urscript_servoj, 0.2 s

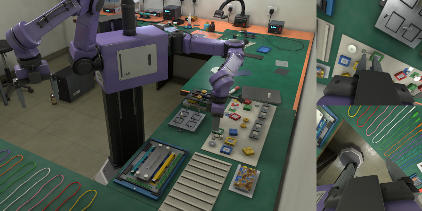R joints 165 -15 -51 105 49 -93 -27, 365 -459 1090, 0 0 -100, 0 -100 0, 94. L joints 91 44 89 98 -55 -108 -42, 520 172 860, 0 0 -100, -76 65 0, 21. Torso joints 655. Base. Camera 1260 -489 1563, -75 40 -53, 47 88 -1
servoj([2.8810, -0.2555, -0.8924, 1.8303, 0.8549, -1.6204, -0.4629]) # right
rq_move(0) # right
servoj([1.5843, 0.7643, 1.5482, 1.7065, -0.9529, -1.8892, -0.7357]) # left
rq_move(199) # left
set_torso([0.655])
set_base([0.000, 0.000, 0.0000])

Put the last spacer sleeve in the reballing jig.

servoj([2.8824, -0.2554, -0.8931, 1.8292, 0.8550, -1.6236, -0.4620]) # right
servoj([1.5345, 0.7134, 1.5899, 1.5594, -0.9898, -1.9032, -1.0866]) # left
set_base([0.000, 0.000, 0.0002])
